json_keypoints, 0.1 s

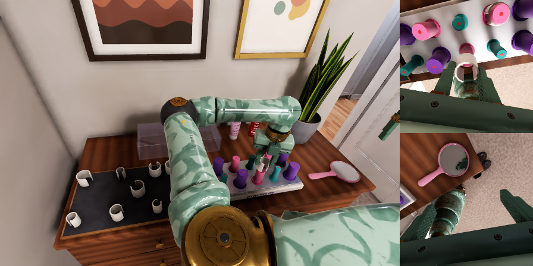R 495 -355 250, 0 0 -100, 0 -100 0, 110. L 419 74 142, 0 1 -100, -11 -99 -1, 36. Base. Camera -56 275 638, 77 4 -64, 10 -99 6
{"right": {"points": [495.2, -355.3, 369.8, 495.0, -290.3, 249.8, 495.0, -420.3, 249.8]}, "left": {"points": [419.2, 73.5, 262.3, 416.1, 46.2, 142.2, 422.3, 102.0, 142.5]}, "base": [0.0, 0.0, 0.000]}

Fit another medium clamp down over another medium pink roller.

{"right": {"points": [495.0, -355.3, 370.0, 494.9, -290.3, 250.0, 495.0, -420.3, 249.9]}, "left": {"points": [419.0, 73.6, 261.1, 416.5, 51.2, 141.0, 421.5, 97.1, 141.2]}, "base": [0.2, 0.1, 0.000]}
